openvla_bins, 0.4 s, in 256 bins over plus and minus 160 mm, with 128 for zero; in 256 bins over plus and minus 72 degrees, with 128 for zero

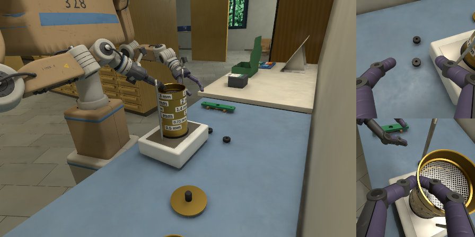R -60 -118 728, 72 34 60, 53 28 -80, 0, tips 0 -4 144, 0 8 145. L 77 -124 870, 55 76 -33, -78 32 -54, 58, tips 0 37 146, 0 -37 147. Base. Camera 461, -6 -89 -44

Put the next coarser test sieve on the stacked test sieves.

128 129 130 128 128 128 0 128 124 132 128 133 135 128 128 128 128 128 128 118 128 128 128 128 128 128 128 128 128
